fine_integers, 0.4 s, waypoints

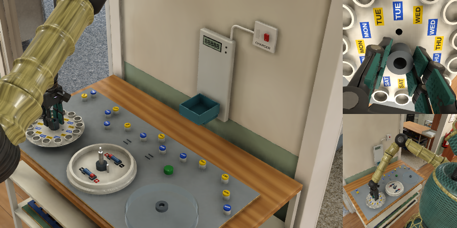R 615 214 82, 0 0 -100, -100 5 0, 33. Base. Camera -396 -1066 1243, 66 48 -58, 60 -80 2
61550,21438,8152,-21578,22796,12,3339,0,0,0

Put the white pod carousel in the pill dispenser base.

59679,7837,15745,-18859,25154,24,2757,24,0,-1
